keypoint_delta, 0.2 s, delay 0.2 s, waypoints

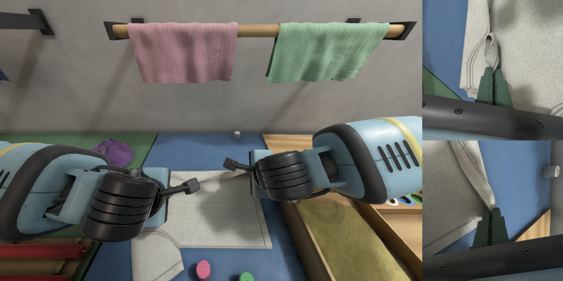R 125 353 290, 0 76 65, 2 -65 76, 3. L -118 352 222, 0 81 59, 0 59 -81, 3. Base. Head 0 38. Camera 380, 0 61 79, 100 0 0

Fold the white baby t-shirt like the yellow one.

R500496500499517477500492511 L500496502500517475500495511 B500500500 E500500
